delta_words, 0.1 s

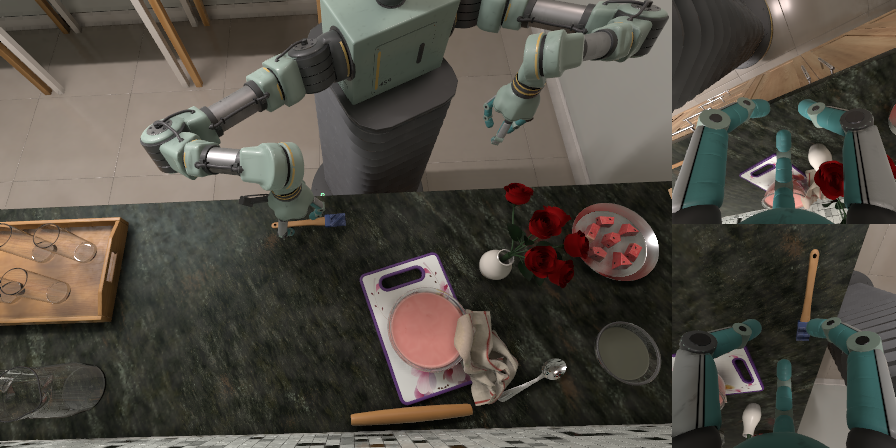R -121 802 323, 0 100 0, 40 0 92, 55, tips 0 -35 146, 31 18 147, -30 18 147. L 368 792 541, 0 100 0, 99 0 12, 35, tips 0 26 147, 22 -13 146, -22 -13 146. Base. Camera 1899, -4 93 36, 100 4 0

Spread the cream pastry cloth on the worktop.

R left 3 down 1 tipaway 0 close 1t500500500i500500500m500500500 L left 3 up 1 tipaway 0 open 1t500500499i500500500m500500500 B499494449
